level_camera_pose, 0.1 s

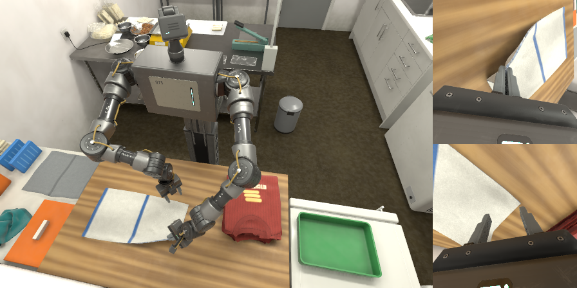R -243 1034 466, 9 99 -12, 79 1 61, 58. L -244 1063 279, -61 79 6, -54 -47 69, 3. Base. Camera 1143, -2 79 61, 100 3 0
R439758366509599488579501561058 L439766320439579506446453569003 B500500500

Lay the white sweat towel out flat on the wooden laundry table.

R445761367508599488581501558058 L439766320439579506446453569000
